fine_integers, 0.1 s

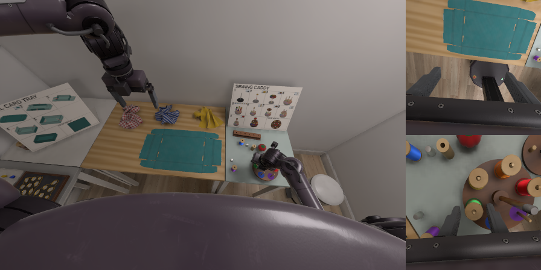R 398 -298 85, 23 -11 -97, -41 -91 0, 44. L 462 249 463, 0 0 -100, 0 -100 0, 110. Base. Camera 123 3 821, 52 3 -85, 5 -100 0
39769,-29829,8544,29894,-6489,3898,4375,46210,24910,46306,31410,10,-38,11000,0,0,0

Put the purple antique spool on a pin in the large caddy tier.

39769,-29885,8865,29894,-6490,3893,4375,46225,24902,46301,31407,9,-44,11000,3,-13,3
